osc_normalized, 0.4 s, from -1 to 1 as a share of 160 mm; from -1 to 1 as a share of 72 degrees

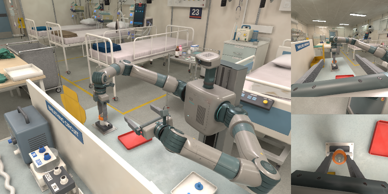R 663 -273 83, 0 0 -100, -7 100 0, 55. L 605 97 279, -1 -100 -7, -99 0 15, 128. Base. Camera 996 792 755, -47 -77 -44, -86 52 1

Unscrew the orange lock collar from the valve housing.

[0.000, -0.002, -0.004, 0.000, 0.000, -0.041, -0.09, 0.001, -0.002, -0.001, 0.000, 0.000, 0.000, -1.00, 0.000, 0.000, 0.000]
